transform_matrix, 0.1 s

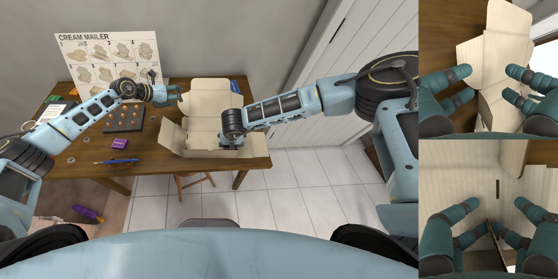R 458 -89 18, 29 -9 -95, -3 -100 9, 46, tips 18 -19 131, 19 43 131, -19 10 126, -19 -4 125. L 620 130 113, 46 -66 -60, -25 -74 62, 37, tips 19 27 112, 19 -26 112, -19 -26 112, -19 26 113. Base. Head 0 58. Camera 119 1 581, 53 0 -85, 0 -100 0
right matrix: 0.958 -0.026 0.287 0.458 0.002 -0.996 -0.095 -0.089 0.288 0.091 -0.953 0.018; gripper: 0.046; thumb: 0.018 -0.019 0.131; index: 0.019 0.043 0.131; middle: -0.019 0.010 0.126; ring: -0.019 -0.004 0.125
left matrix: 0.852 -0.255 0.457 0.620 0.132 -0.741 -0.658 0.130 0.507 0.621 -0.598 0.113; gripper: 0.037; thumb: 0.019 0.027 0.112; index: 0.019 -0.026 0.112; middle: -0.019 -0.026 0.112; ring: -0.019 0.026 0.113
base: 0.000 0.000 0.000
head: 0.001 1.012

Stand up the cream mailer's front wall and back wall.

right matrix: 0.956 -0.030 0.293 0.458 -0.004 -0.996 -0.090 -0.089 0.294 0.085 -0.952 0.009; index: 0.019 0.043 0.132; middle: -0.019 -0.004 0.121; ring: -0.019 0.003 0.122
left matrix: 0.843 -0.217 0.493 0.663 0.237 -0.672 -0.702 0.137 0.483 0.708 -0.514 0.071; gripper: 0.040; thumb: 0.019 0.028 0.113; index: 0.019 -0.028 0.113; middle: -0.019 -0.028 0.113; ring: -0.019 0.029 0.113
head: -0.001 1.010
